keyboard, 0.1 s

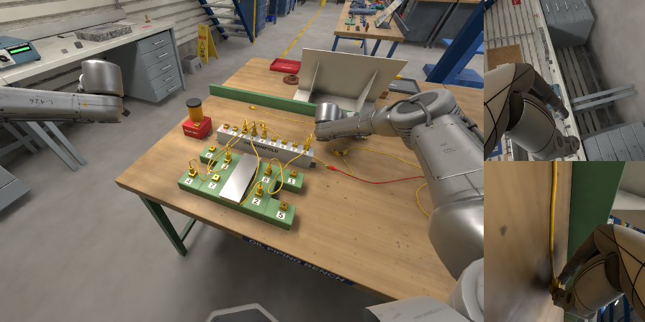R 520 517 650, 76 52 -40, 47 0 88, 0, tips 17 40 132, 18 63 133, 7 47 78, -11 43 70. L -509 312 554, -86 51 -8, 9 0 -100, 16, tips 15 -28 134, 16 -73 136, 7 -47 80, -11 -43 71. Base. Head -9 46. Camera 536, 0 72 69, 100 0 0

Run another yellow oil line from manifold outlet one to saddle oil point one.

R> f3 s1 z13 L> x1
